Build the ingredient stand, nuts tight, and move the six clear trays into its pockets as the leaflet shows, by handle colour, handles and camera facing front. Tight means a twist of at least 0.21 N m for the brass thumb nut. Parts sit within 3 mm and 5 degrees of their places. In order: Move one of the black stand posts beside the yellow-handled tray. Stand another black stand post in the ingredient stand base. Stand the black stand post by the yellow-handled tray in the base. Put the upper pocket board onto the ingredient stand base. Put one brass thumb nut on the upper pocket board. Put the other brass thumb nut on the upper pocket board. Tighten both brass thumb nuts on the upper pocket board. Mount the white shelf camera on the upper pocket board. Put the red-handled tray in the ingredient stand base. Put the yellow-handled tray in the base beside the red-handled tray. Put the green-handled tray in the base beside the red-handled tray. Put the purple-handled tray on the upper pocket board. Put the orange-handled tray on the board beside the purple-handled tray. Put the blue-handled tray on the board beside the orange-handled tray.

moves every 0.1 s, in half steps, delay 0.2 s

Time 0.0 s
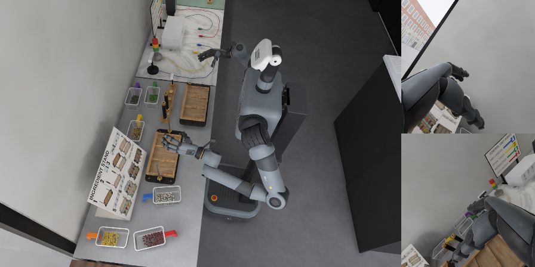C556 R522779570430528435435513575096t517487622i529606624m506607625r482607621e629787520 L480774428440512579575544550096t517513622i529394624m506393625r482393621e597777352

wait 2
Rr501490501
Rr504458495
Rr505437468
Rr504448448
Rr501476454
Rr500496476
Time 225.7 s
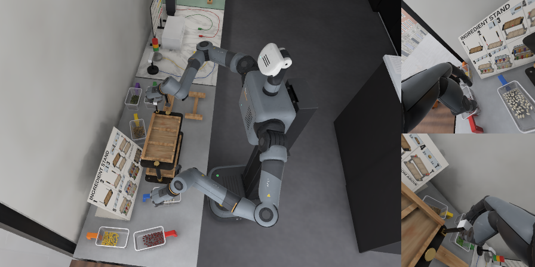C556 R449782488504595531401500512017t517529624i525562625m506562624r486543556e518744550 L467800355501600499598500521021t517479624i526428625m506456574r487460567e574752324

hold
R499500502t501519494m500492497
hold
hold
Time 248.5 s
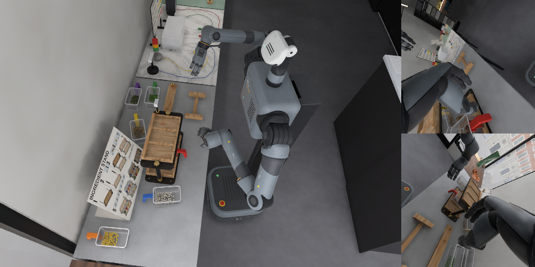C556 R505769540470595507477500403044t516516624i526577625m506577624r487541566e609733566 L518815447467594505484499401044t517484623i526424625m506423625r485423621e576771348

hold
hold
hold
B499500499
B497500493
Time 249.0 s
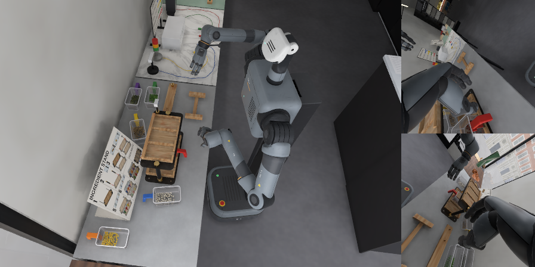C556 R505769540470595507477500403044t516516624i526577625m506577624r487541566e609732566 L518815446467594505484499401044t517484623i526424625m506423625r485423621e577770348

B492500483
B487500470
R508498502 L505498503 B482501460
B478501450
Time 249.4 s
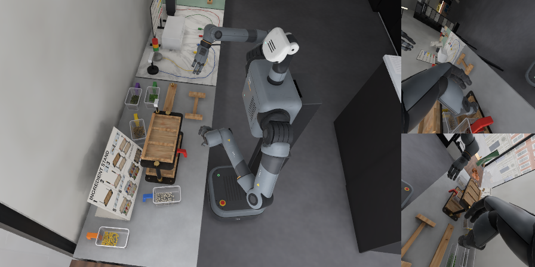C556 R511769544471595509472500404044t516516624i526577625m506577624r487541566e617732566 L521815450467594506480499402044t517484623i526424625m506423625r485423621e575770349

B474501444
B470502437
R503498499 B467502430
L502498501 B466502426
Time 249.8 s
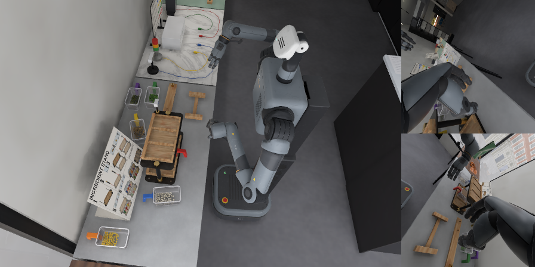C556 R545769560473595514454500411044t516516624i526577625m506577624r487541566e648732561 L536815466469594512461499408044t517484623i526424625m506423625r485423621e570770355

B464503424
B463503421
L501500498 B463503422
B464503425
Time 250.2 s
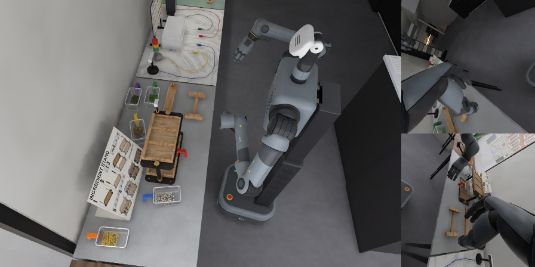C556 R584769569476595519437500422044t516516624i526577625m506577624r487541566e688732546 L555815479472594519443499418044t517484623i526424625m506423625r485423621e564770364

B466503427
B468502433
R496500500 B470502439
B474502445
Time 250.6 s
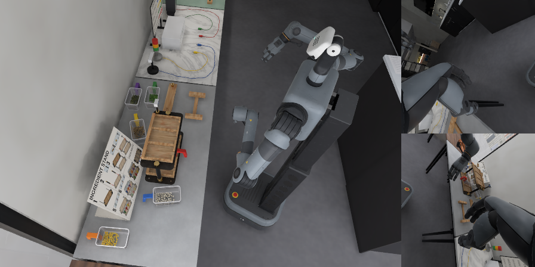C556 R626769569481595524421500439044t516516624i526577625m506577624r487541566e723732523 L578815488477594524426499433044t517484623i526424625m506423625r485423621e561770374

B478502452
B482501463
R495500501 L496500500 B487501475
B492501484
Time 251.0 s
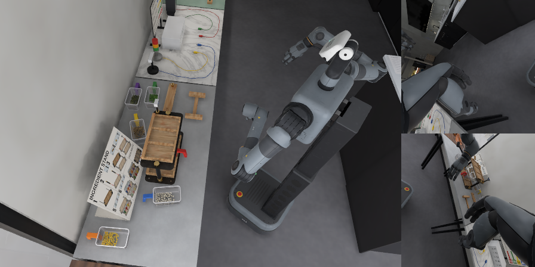C556 R654769563485595527413500451044t516516624i526577625m506577624r487541566e742732504 L594815491481594528417499445044t517484623i526424625m506423625r485423621e560770381

R492500502 B498501492
L496502500 B505501495
R496502502 B514501492
B524500485
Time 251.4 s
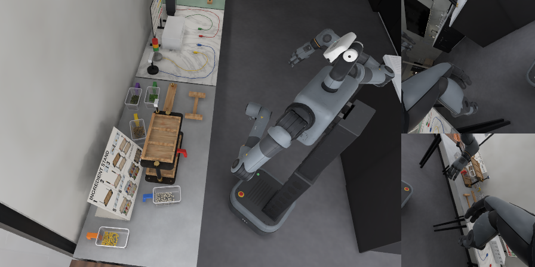C556 R657768563485595528411500454044t516516624i526577625m506577624r487541566e745732501 L595815491481594528415499447044t517484623i526424625m506423625r485423621e560770382

B533500477
L496502507 B541499472
R497502505 B549499469
B555498466
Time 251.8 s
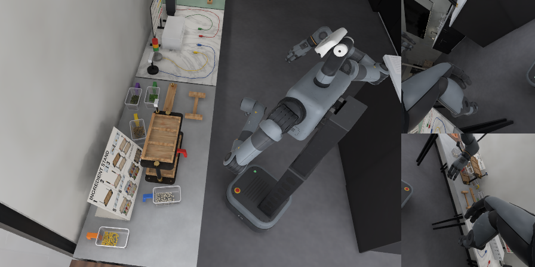C556 R653769573487595528409500459044t516516624i526577625m506577624r487541566e738732506 L587815505483594529412499452044t517484623i526424625m506423625r485423621e547770396

B560498463
B565497461
B567497461
B568497462
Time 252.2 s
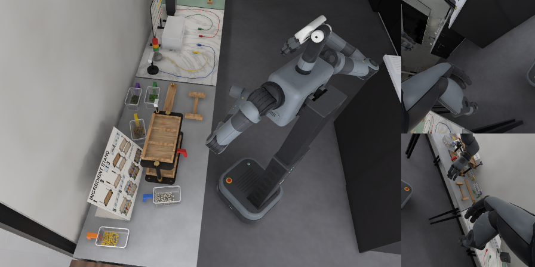C556 R649769588490595529406500467044t516516624i526577625m506577624r487541566e727732515 L578815527486594531408499460044t517484623i526424625m506423625r485423621e526770425

R502500501 B568497463
B566497464
B563497466
B558497470
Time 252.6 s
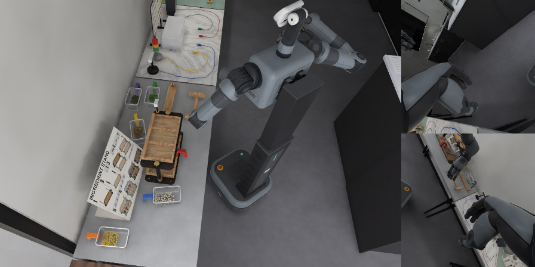C556 R646769609493595530402500478044t516516624i526577625m506577624r487541566e715732527 L568815556490594532404499471044t517484623i526424625m506423625r485423621e505770460

B552498473
B545498478
B537499483
R500498496 B528499487
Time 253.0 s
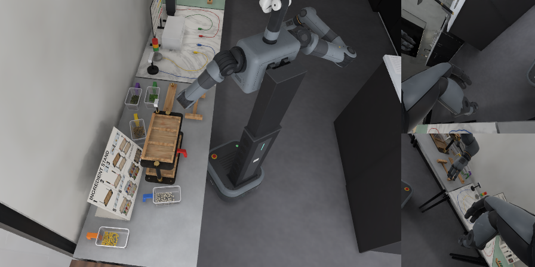C556 R645769626496595530401500487044t516516624i526577625m506577624r487541566e706732537 L562815580493594533402499480044t517484623i526424625m506423625r485423621e491770490

B519499492
B509499496
hold
L501498494
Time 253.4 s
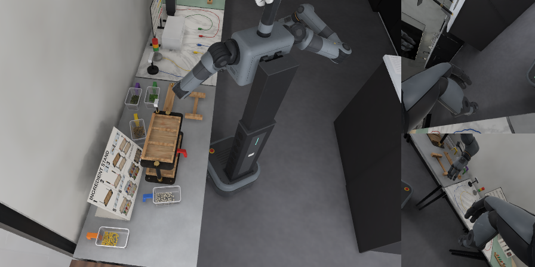C556 R644769632497595531401500490044t516516624i526577625m506577624r487541566e703732542 L561815589494594533402499482044t517484623i526424625m506423625r485423621e487770501

hold
R500500500
hold
hold
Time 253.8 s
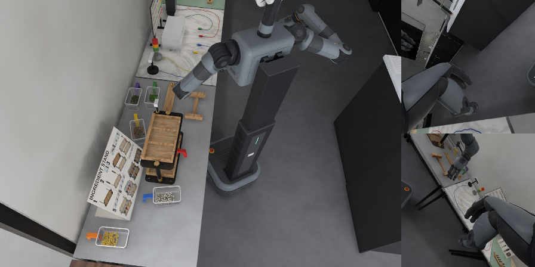C556 R644769631497595531401500490044t516516624i526577625m506577624r487541566e703732542 L561815588493594533402499482044t517484623i526424625m506423625r485423621e487770500

hold
hold
Le492494507 B500500500
Le464472528
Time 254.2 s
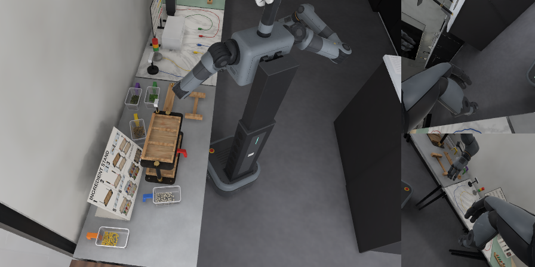C556 R644769632497595531401500490044t516516624i526577625m506577624r487541566e703732542 L561815588493594533402499482044t517484623i526424625m506423625r485423621e487770500

L501500503e445450549
Le442440557
Le450438556
Le457440556
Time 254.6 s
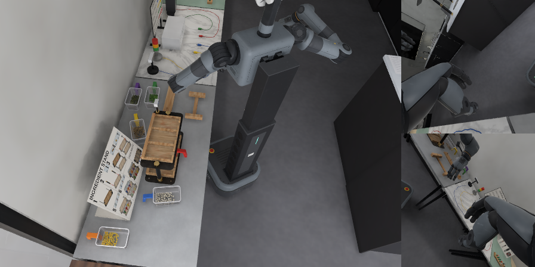C556 R644769632497595531401500490044t516516624i526577625m506577624r487541566e703732542 L561815588493594533402499482044t517484623i526424625m506423625r485423621e477761509

L500498500e464440555
Le472440553
Le479442553
Le484442553
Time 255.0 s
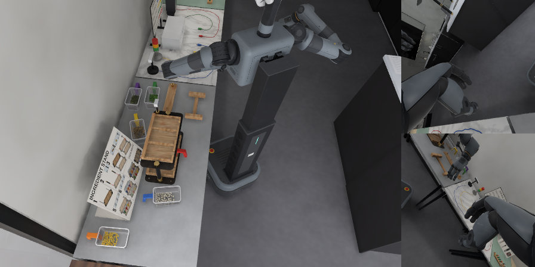C556 R644769631497595531401500490044t516516624i526577625m506577624r487541566e703732542 L561815588493594533402499482044t517484623i526424625m506423625r485423621e469748521

L500500500e489444551
Le493446549
L501500498501502498500e498448547
Le502452545
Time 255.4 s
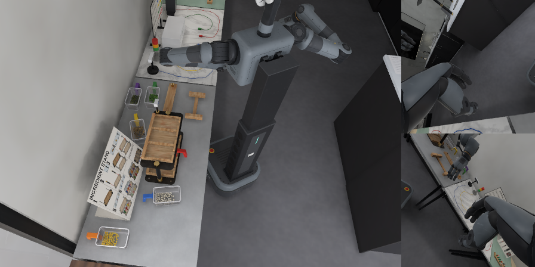C556 R644769632497595531401500490044t516516624i526577625m506577624r487541566e703732542 L561815588493594533402499482044t517484623i526424625m506423625r485423621e467736532

L500500500500500500500e505460540
hold
hold
hold
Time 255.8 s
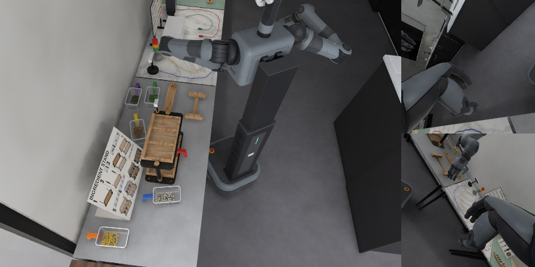C556 R644769632497595531401500490044t516516624i526577625m506577624r487541566e703732542 L561815588493594533402499482044t517484623i526424625m506423625r485423621e467728540

hold
L494500499500496500500
L487502495500492500500
L473508491499482502500
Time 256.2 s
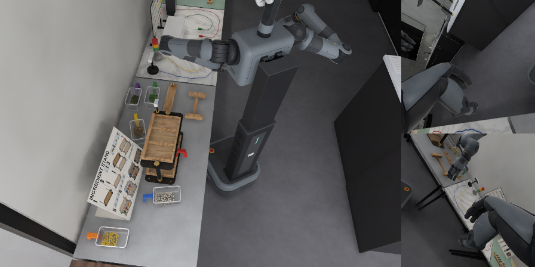C556 R644769632497595531401500490044t516516624i526577625m506577624r487541566e703732542 L560815588493594533402499481044t517484623i526424625m506423625r485423621e467728539

L457512487499474502500
L444516484501468503500
L437520485501464503500
L434524486499464502500
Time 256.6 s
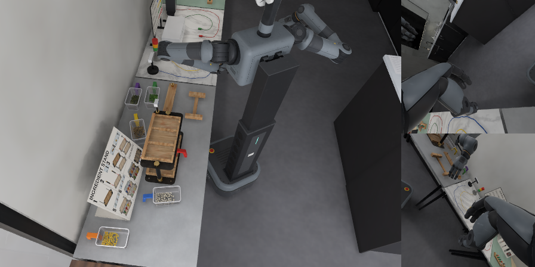C556 R644769632497595531401500490044t516516624i526577625m506577624r487541566e703732542 L550818585485594530408498460044t517484623i526424625m506423625r485423621e464732527

L432524486499464502500
L433522489501462503500
L435520488501462503500e497504448
L436518487499464502500
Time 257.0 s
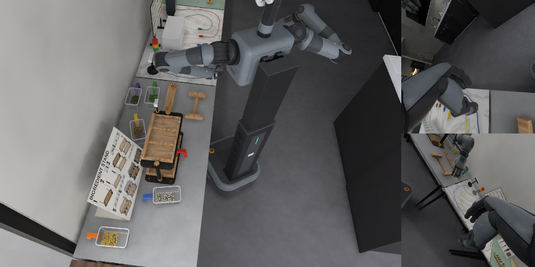C556 R644769632497595531401500490044t516516624i526577625m506577624r487541566e703732542 L536822583477594525421496439044t517484623i526424625m506423625r485423621e462735512

L435518488499464502500
L435518488499462502500
L436516487499462502500
L438512488499462502500
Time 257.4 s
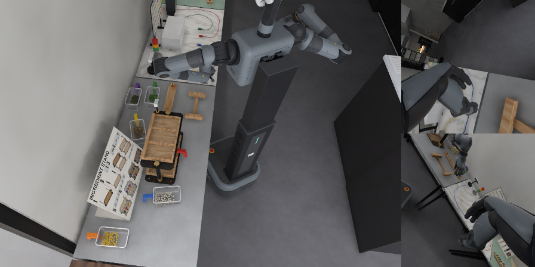C556 R644769632497595531401500490044t516516624i526577625m506577624r487541566e703732542 L522826580470594516441495419044t517484623i526424625m506423625r485423621e462735503

L441512487499464502500
L442510488498464503500e499492486
L442508488498464503500
L443506486497462501500
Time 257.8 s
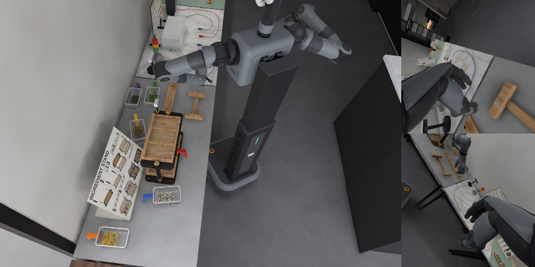C556 R644769632497595531401500490044t516516624i526577625m506577624r487541566e703732542 L507829576465594504470493405044t517484623i526424625m506423625r485423621e463734497

L444506484497462501500
L444504484499462502500
L445504483499464502500
L445502483497464501500
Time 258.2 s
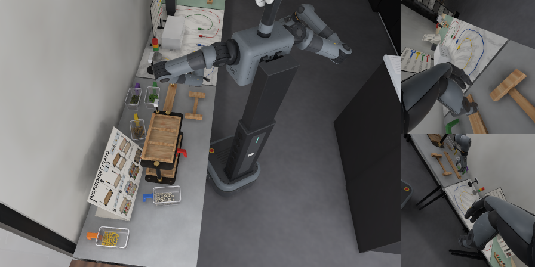C556 R644769632497595531401500490044t516516624i526577625m506577624r487541566e703732542 L496830573465594494495492400044t517484623i526424625m506423625r485423621e463733494

L445500483497462501500
L445500480497462501500e496484495
L445500480498464499500
L445498480498464499500
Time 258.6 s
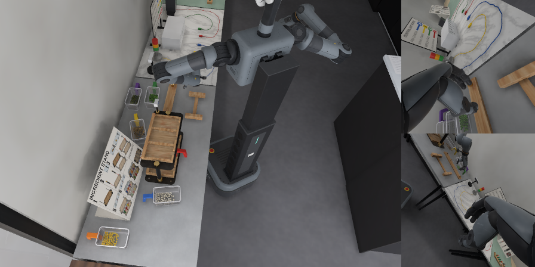C556 R644769632497595531401500490044t516516624i526577625m506577624r487541566e703732542 L484831568469593482523490403044t517484623i526424625m506423625r485423621e463730492

L442498476497464501500
L441498474497462501500
L440498473498462499500
L441498471498464499500
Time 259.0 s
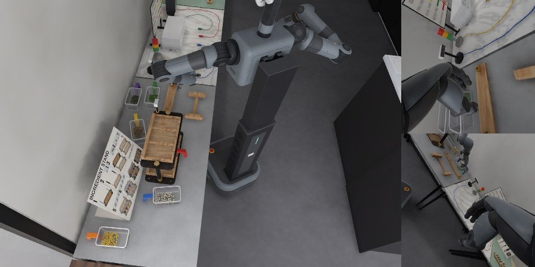C556 R644769632497595531401500490044t516516624i526577625m506577624r487541566e703732542 L470830562477593472552488416044t517484623i526424625m506423625r485423621e462727490

L440498468497464501500
L437498464497462501500
L436498463498462499500e498476496
L432498461498464499500
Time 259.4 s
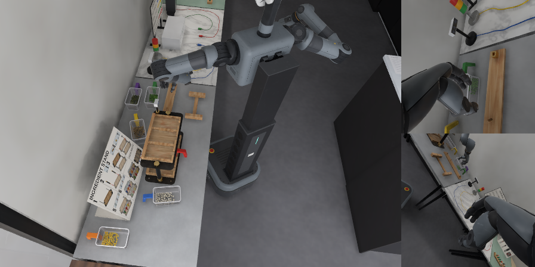C556 R644769632497595531401500490044t516516624i526577625m506577624r487541566e703732542 L459830555485593466571486431044t517484623i526424625m506423625r485423621e462723488

L431498459498464499500
L428498452498462499500
L426498451498464499500
L426500449499464497500
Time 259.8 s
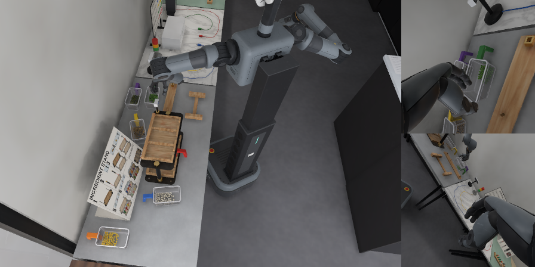C556 R644769632497595531401500490044t516516624i526577625m506577624r487541566e703732542 L444830546497593462588485455044t517484623i526424625m506423625r485423621e462718487

L423500445501462498500
L423500445500464500500
L422502442498464499500
L425504441498464499500
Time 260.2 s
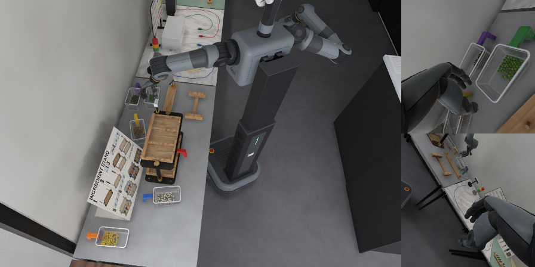C556 R644769632497595531401500490044t516516624i526577625m506577624r487541566e703732542 L428830534509592463597483481044t517484623i526424625m506423625r485423621e462715485

L426506440498462499500
L431510440499462497500e497508514
L436512443501464498500e498514512
L449514452500468500500e499524511
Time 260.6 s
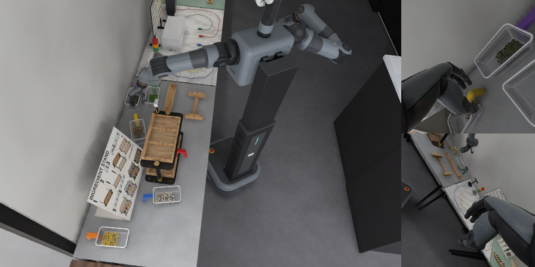C556 R644769632497595531401500490044t516516624i526577625m506577624r487541566e703732542 L410832519523592467597481513044t517484623i526424625m506423625r485423621e462717487

L467518461500472500500
L482514476500480500500
L495512488498488499500
L500506496
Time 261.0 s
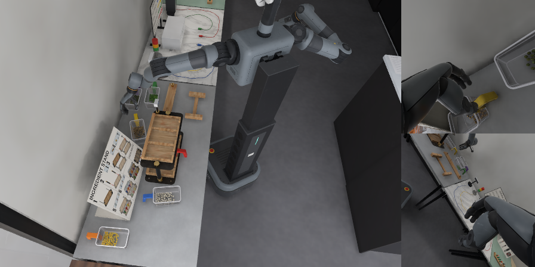C556 R644769632497595531401500490044t516516624i526577625m506577624r487541566e703732542 L404835512529592472593480530044t517484623i526424625m506423625r485423621e462721489

L500500500499500502500
hold
hold
L505506503
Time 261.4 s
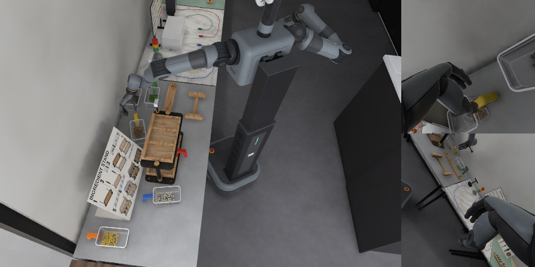C556 R644769632497595531401500490044t516516624i526577625m506577624r487541566e703732542 L404836512529592472593480532044t517484623i526424625m506423625r485423621e462722489

L509514508
L513526510
L515534506
L516540500
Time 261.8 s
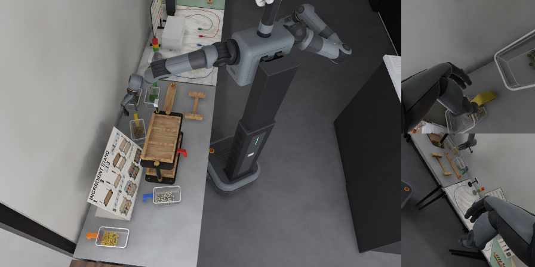C556 R644769632497595531401500490044t516516624i526577625m506577624r487541566e703732542 L406840514529592472593480532044t517484623i526424625m506423625r485423621e462725490

L514540492
L510532490
L507522492
hold
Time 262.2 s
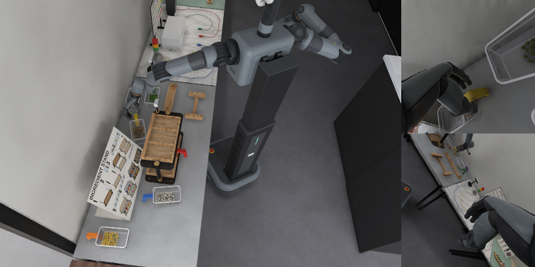C556 R644769632497595531401500490044t516516624i526577625m506577624r487541566e703732542 L408847512529591472593480532044t517484623i526424625m506423625r485423621e463730491

hold
L500500500
hold
Lt500497501i500504500m500503500r500503500
Lt500495501i499506500m500505500r500505500
